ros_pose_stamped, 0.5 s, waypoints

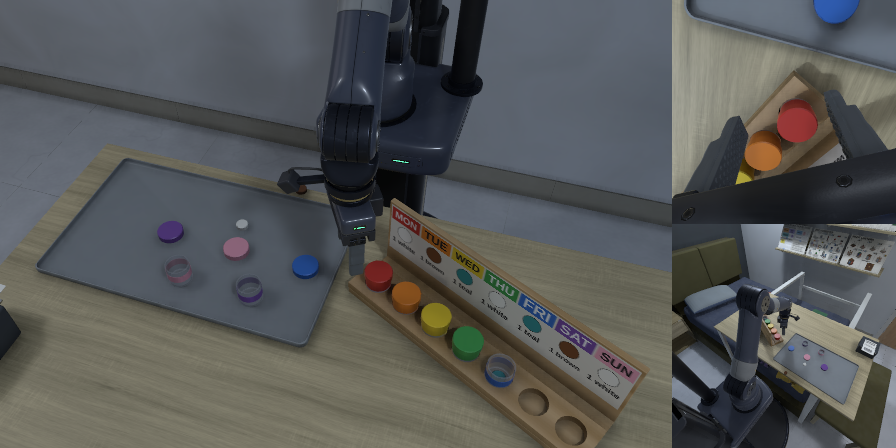R 518 98 123, 1 1 -100, -85 -53 -2, 64. Base. Camera 1118 302 871, -63 -24 -74, -34 94 -1
pose: {position: {x: 0.5182, y: 0.0982, z: 0.1230}, orientation: {x: -0.876, y: 0.483, z: -0.002, w: 0.008}}
gripper: {position: 0.0641}
base: {forward: 0.0000, left: 0.0000, turn_left: 0.000}

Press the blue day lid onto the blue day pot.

pose: {position: {x: 0.4901, y: 0.0126, z: 0.0732}, orientation: {x: -0.876, y: 0.483, z: -0.003, w: 0.005}}
base: {forward: 0.0001, left: -0.0002, turn_left: 0.000}
